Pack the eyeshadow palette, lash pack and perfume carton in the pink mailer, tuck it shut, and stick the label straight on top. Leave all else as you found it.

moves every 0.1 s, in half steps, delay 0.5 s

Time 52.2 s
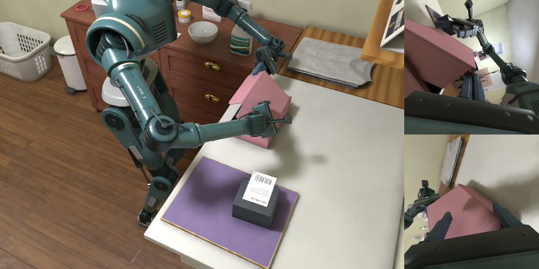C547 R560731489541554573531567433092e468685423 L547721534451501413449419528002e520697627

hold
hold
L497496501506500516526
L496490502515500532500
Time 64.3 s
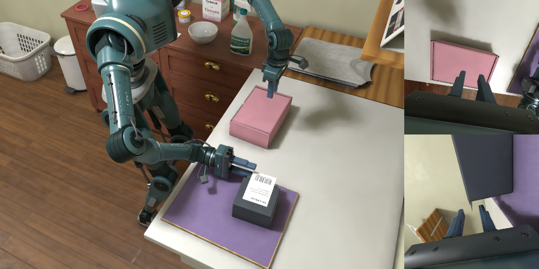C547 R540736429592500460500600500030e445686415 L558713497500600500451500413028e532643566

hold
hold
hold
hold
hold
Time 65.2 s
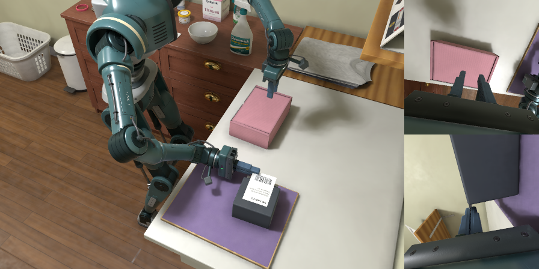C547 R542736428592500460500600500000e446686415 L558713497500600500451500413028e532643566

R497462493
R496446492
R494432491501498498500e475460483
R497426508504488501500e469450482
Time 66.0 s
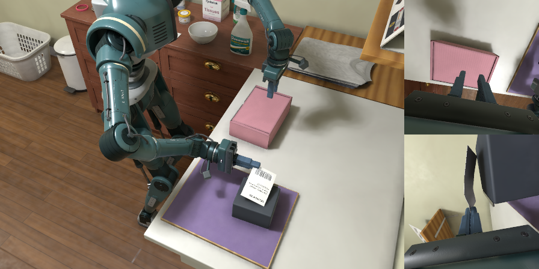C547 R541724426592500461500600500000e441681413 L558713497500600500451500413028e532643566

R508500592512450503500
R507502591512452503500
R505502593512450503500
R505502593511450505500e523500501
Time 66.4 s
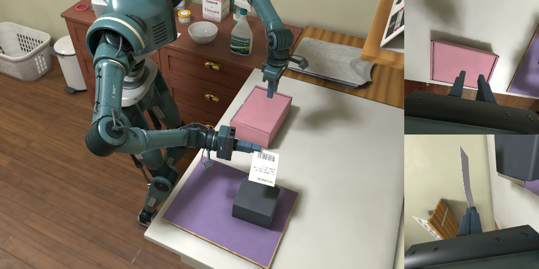C547 R541713435598503480498600505000e435672409 L558713497500600500451500413028e532643566

R504502592513450506500
R504500592514452504500
R502502590514452504500
R501500589512452503500
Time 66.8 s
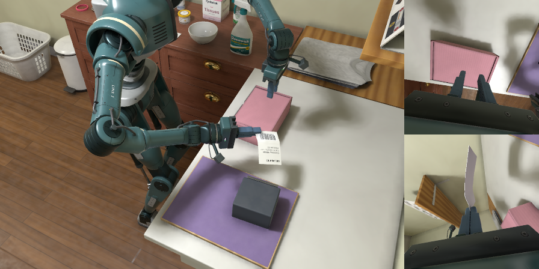C547 R543712454599506516492599512000e434672409 L558713497500600500451500413028e532643566

R501500589511450505500 L500502500
R499500588513450506500 L502516501
R497502584513452506500 L503530499
R495512569509462504500 L503536499
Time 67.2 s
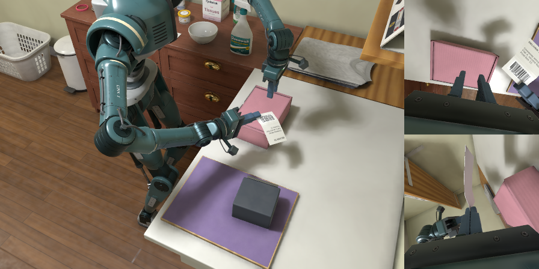C547 R544713474586506550484597517000e440673410 L558713497500600500451500413028e532643566

R497520548506472502500 L503530499
R498516525503486502500 L502518501
L500506500
R498500499500500500500 L500500500500498500500
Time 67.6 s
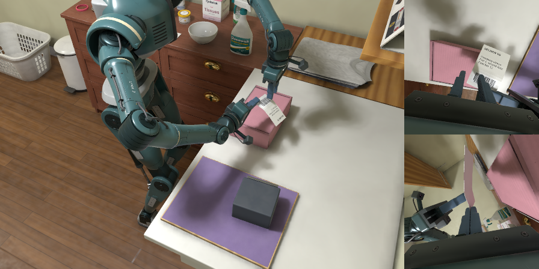C547 R544713492563503578474595517000e456671413 L558715498500600500451500413028e532644566

hold
R501500498
R501504498 L500502500
R501518498 L500514500
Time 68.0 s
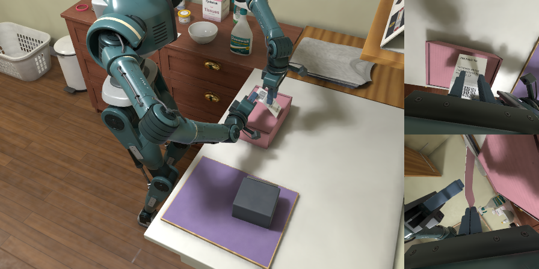C547 R544716501549500587470594516000e468670419 L559720498500600500451500413028e533647565

R497534498 L500526500
R492540502 L500532500
R487538506 L500532500
R486532507 L500532500
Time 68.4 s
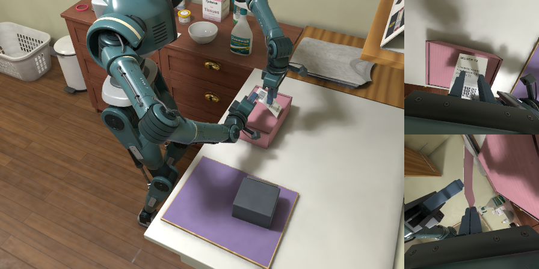C547 R544716501549500587470594516000e468670418 L559720498500600500452500412028e533647565

R486530507 L500532500
R487528508 L498532499
R487526508 L498532499
R492514504 L500528500
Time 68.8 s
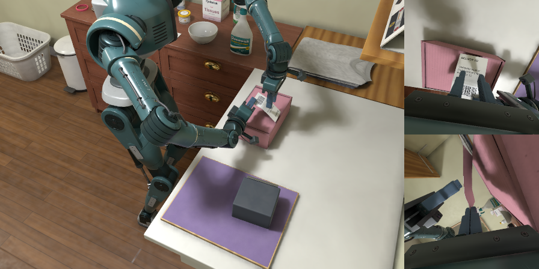C547 R543723501549500587470594516000e469674420 L559726498500600500452500412028e533650565

L502524501
R500500500 L500522500
L500522500
L500522500
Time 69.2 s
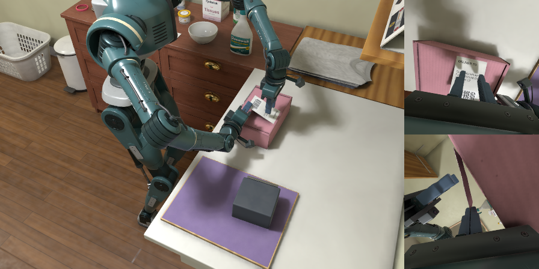C547 R540729503549500587470594516000e469678421 L558732498500600500452500412028e532654564

L500520500
L500512500
hold
hold
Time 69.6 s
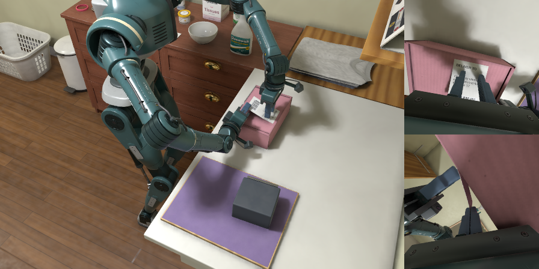C547 R539730503549500587470594516000e469679421 L558738498500600500452500412028e532657563

R499496502500500500514
R499492502
R500490500
R500492500
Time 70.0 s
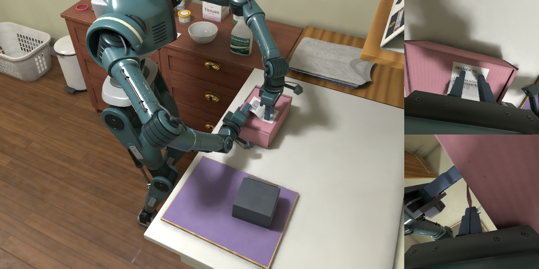C547 R539730503549501587470594516000e469679421 L558740498500600500452500412028e532659562

R488492507
R476488511
R463480502
R455470484
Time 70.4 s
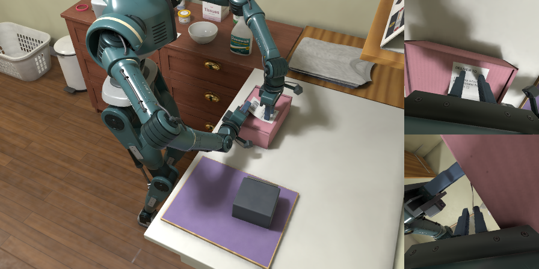C547 R539729503549501587470594516014e468679421 L558740498501600500452500412028e532659562

R448460458
R448450441
R456454444
R469468460
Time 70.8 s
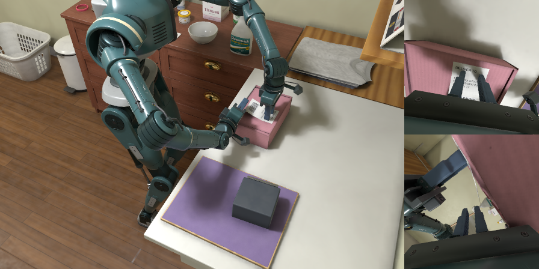C547 R535727505549500587470594516014e466678420 L558740498501600500452500412028e532659562

R486484478
L500508500
R501500498 L496496502
L487484508
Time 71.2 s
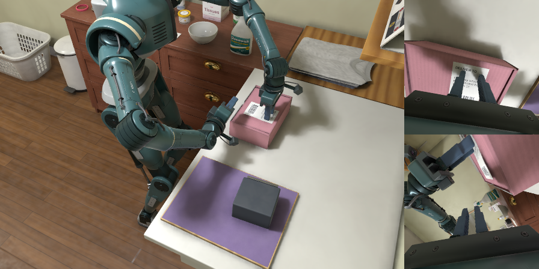C547 R524718496549501587470594516014e455670413 L558740498501600500452500412028e532659562

L469480518e511464527
L453490527
L462506521
L482518509
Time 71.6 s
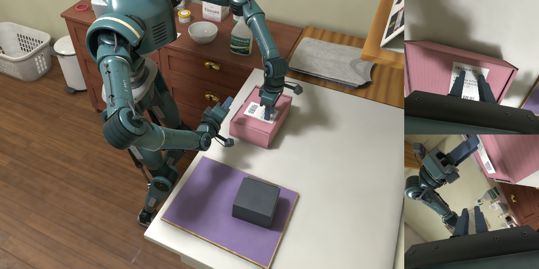C547 R521715492549501587470594516014e448666410 L558740498501600500452500412028e532659562

L494520501
L500518500
hold
hold
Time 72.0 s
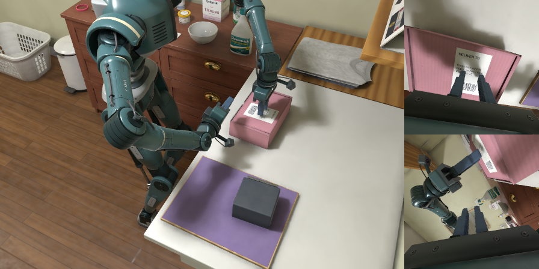C547 R521715492549501587470594516014e448666410 L551737502500600500452500412028e534653567

hold
hold
hold
hold
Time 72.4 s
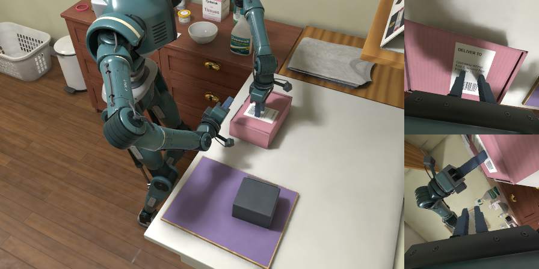C547 R521715492549501587470594516014e448666410 L550740502500600500452500412028e534654568

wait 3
L500506500
L495496504
L487484508
L469480518
L455490525
L465506520
L482518509
L496520502
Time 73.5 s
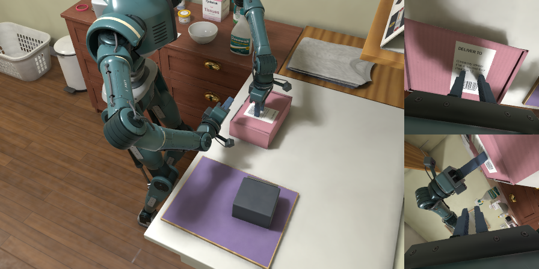C547 R521715492549501587470594516014e448666410 L549740503500600500452500412028e534654568

L498516499
L500510500
hold
hold
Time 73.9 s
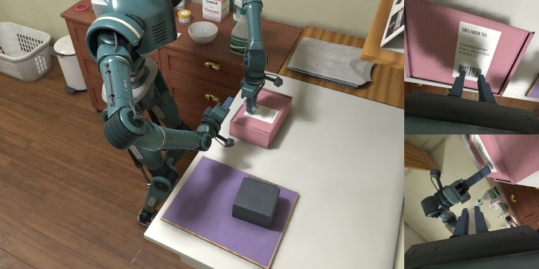C547 R521715492549501587470594516014e448666410 L542738506500600500452500412028e536649572

hold
hold
hold
hold
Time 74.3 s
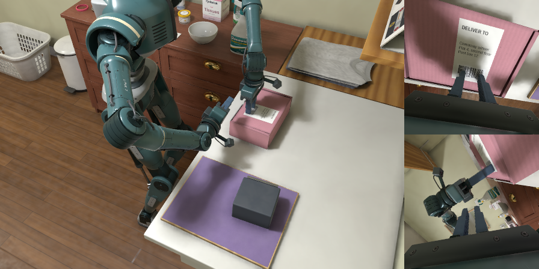C547 R521715492549501587470594516014e448666410 L542740507500600500452500412028e536651572

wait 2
L500506500
L500496500
L500482500
L504460498
L511446495
L518440491
L521446487
L513466492
L505488496
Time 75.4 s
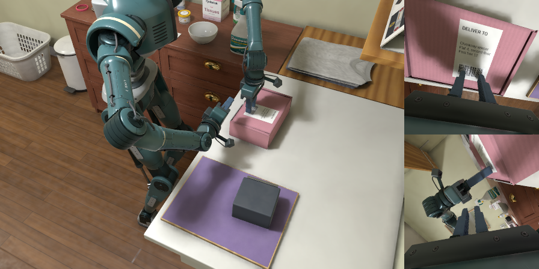C547 R521715492549501587470594516014e448666410 L542736506500600500452500412028e536649573

hold
hold
R483494486503500499540 L502492523500500500540
R464488471503500499540 L504484548500500500540
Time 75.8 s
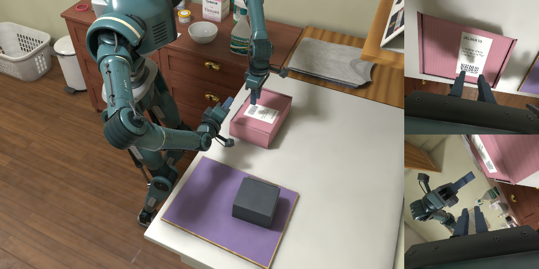C547 R521715492549501587470594516014e448666410 L546726505500600500452500412028e535644573

R447482460500500500540 L508476568500500500537
R444480458498500499540 L508474570e503466567
R449484461500500500534 L508476563
R460488471 L506480549
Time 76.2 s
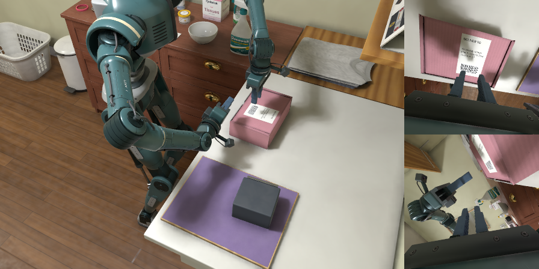C547 R521715492549500587470594516014e448666410 L546726505500600500452500412029e535644573

R479492484 L503490528
hold
R500500500
hold
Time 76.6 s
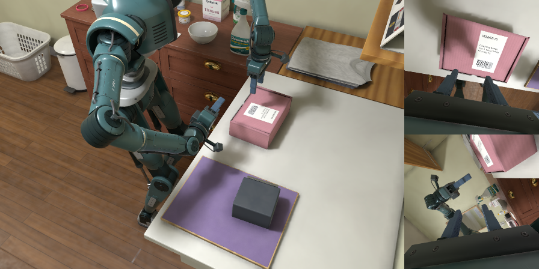C547 R510711483549500587470594517050e435662408 L547720518500600500452500412064e537639585

L500500500
hold
hold
hold
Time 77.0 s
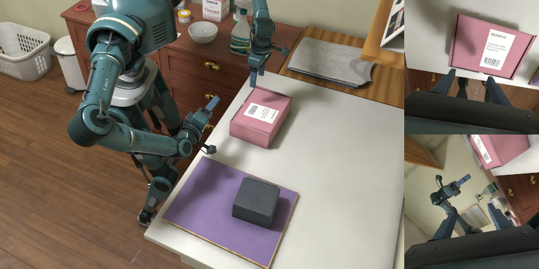C547 R506710480549500587470594517070e427661408 L548719523500600500452500412069e537636592

hold
hold
hold
hold
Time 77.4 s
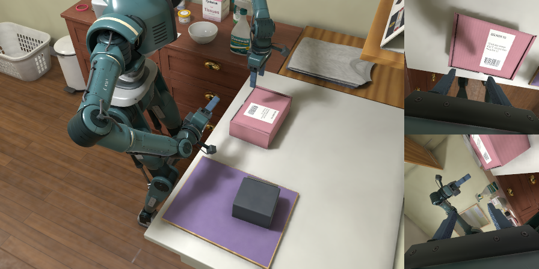C547 R506710480549500587470594517070e428661408 L548719523500600500452500412069e537636592

hold
hold
hold
hold
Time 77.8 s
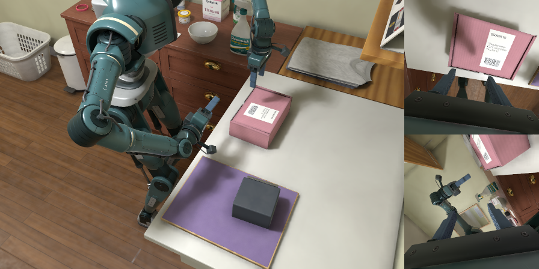C547 R506710480549500587470594517070e428661408 L548719523500600500452500412069e537636592

done
